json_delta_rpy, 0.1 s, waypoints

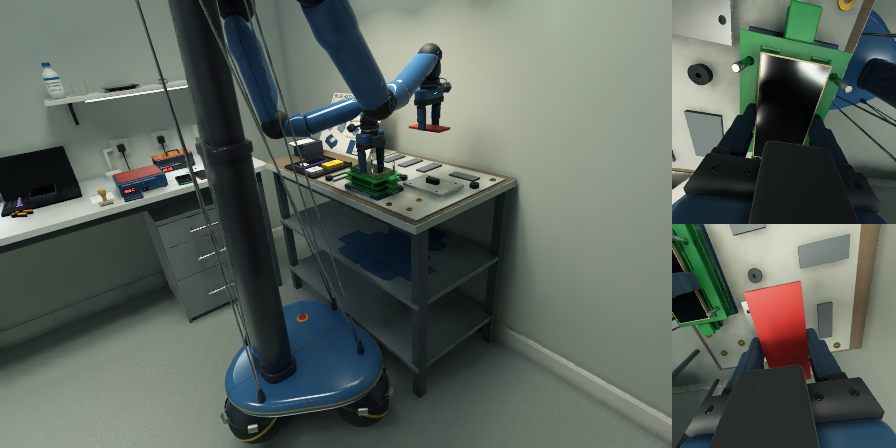R 585 -83 996, 0 0 -100, 100 -1 0, 57. L 393 9 877, 0 0 -100, -100 0 0, 69. Base. Camera -430 -992 1296, 49 75 -44, 81 -58 -10

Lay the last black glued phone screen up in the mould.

{"right": {"position": {"x": 0.9, "y": -1.0, "z": 1.1}, "rotation": {"roll": -0.2, "pitch": 0.0, "yaw": -0.2}, "grip": 0.48}, "left": {"position": {"x": 0.1, "y": 0.1, "z": -8.6}, "rotation": {"roll": 0.0, "pitch": 0.0, "yaw": 0.1}, "grip": 0.61}, "base": {"forward": -0.5, "left": 0.5, "turn_left": 0.0}}
